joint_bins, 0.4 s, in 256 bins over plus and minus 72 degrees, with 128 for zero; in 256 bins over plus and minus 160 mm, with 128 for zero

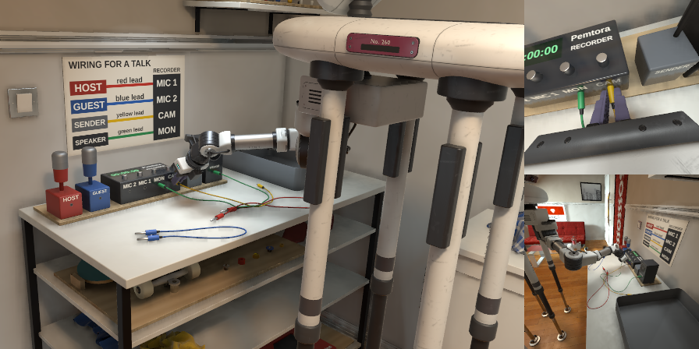R joints 62 82 -98 107 -137 56 59, 869 -61 62, 71 1 -71, 1 -100 -1, 11. Torso joints 634. Base. Camera -467 974 600, 65 -71 -29, -73 -69 5

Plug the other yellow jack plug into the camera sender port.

128 128 128 128 128 128 128 66 128 128 128 128
